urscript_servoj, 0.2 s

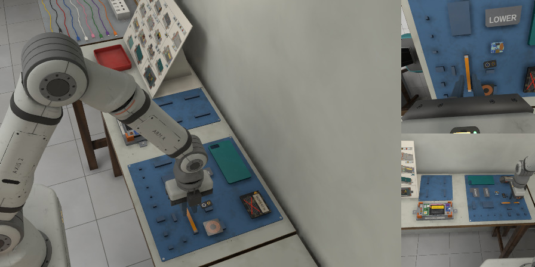R joints 1 25 122 1 33 -93, 496 -3 40, -1 1 -100, 100 3 -1, 18. Torso joints 440. Camera 291 -598 965, 26 66 -71, 94 -35 2
servoj([0.0093, 0.4390, 2.1274, 0.0110, 0.5815, -1.6164])
rq_move(213)
set_torso([0.440])

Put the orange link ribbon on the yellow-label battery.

servoj([0.0105, 0.4470, 2.1326, 0.0030, 0.5668, -1.6110])
